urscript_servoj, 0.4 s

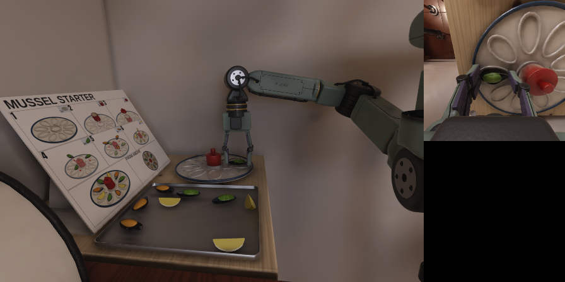R joints 95 105 -75 103 -69 101 103, 582 -293 36, 0 5 -100, 100 -1 0, 57. Torso joints 582. Base. Camera 527 411 270, 18 -95 -24, -98 -18 -5
servoj([1.6516, 1.8286, -1.3020, 1.8000, -1.2008, 1.7552, 1.8060])
rq_move(135)
set_torso([0.582])
set_base([0.000, 0.000, 0.0000])

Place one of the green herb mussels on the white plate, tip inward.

servoj([1.6543, 1.8224, -1.3093, 1.8088, -1.2074, 1.7478, 1.8078])
rq_move(124)
